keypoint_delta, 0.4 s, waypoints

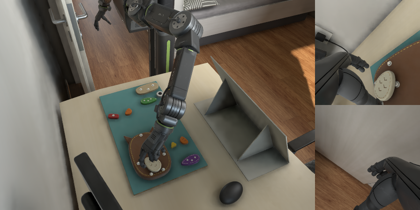R -383 883 1570, 27 96 8, -90 28 -34, 81, tips 13 -10 103, 18 89 104, 3 90 105, -11 90 102, -24 88 86. L -12 736 424, 12 98 -16, 78 0 62, 77, tips 13 6 105, 20 -84 105, 5 -84 105, -9 -34 56, -18 -33 50. Base. Camera 1571, 0 74 67, 100 0 0

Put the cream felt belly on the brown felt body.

R500500500500500500500500500 L497501499501499496515498492t500500500i500500500m500500500r500500500l500499500
